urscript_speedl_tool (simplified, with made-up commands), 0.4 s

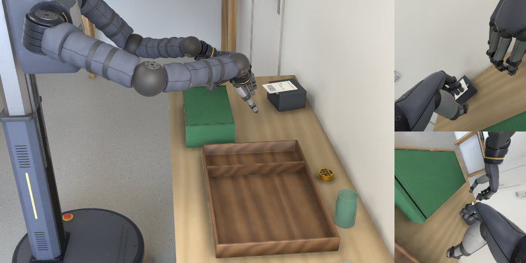R 163 841 1583, 45 89 5, -21 6 98, 85, tips 15 -3 124, 21 97 126, 4 97 125, -13 97 121, -28 98 106. L 145 838 1761, 42 91 8, -90 42 -9, 28, tips 15 -25 124, 21 -68 125, 4 -68 125, -13 -69 121, -27 -71 110. Base. Camera 1786, -1 51 86, 100 2 0

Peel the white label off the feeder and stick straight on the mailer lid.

right: speedl(in_tool([0.088, -0.018, -0.055, 0.03, -0.07, -0.10]), a=5)
right: rq_move(29)
right: set_thumb([0.000, 0.000, 0.000])
right: set_index([0.000, 0.000, 0.000])
right: set_middle([0.000, 0.000, 0.000])
right: set_ring([0.000, 0.000, 0.000])
right: set_little([0.000, 0.000, 0.000])
left: speedl(in_tool([-0.097, -0.128, 0.151, 0.62, -0.12, -0.28]), a=5)
left: rq_move(181)
left: set_thumb([0.000, 0.000, 0.000])
left: set_index([0.000, 0.000, 0.000])
left: set_middle([0.000, 0.000, 0.000])
left: set_ring([0.000, 0.000, 0.000])
left: set_little([0.000, 0.000, 0.000])
set_base([0.000, 0.000, 0.000])
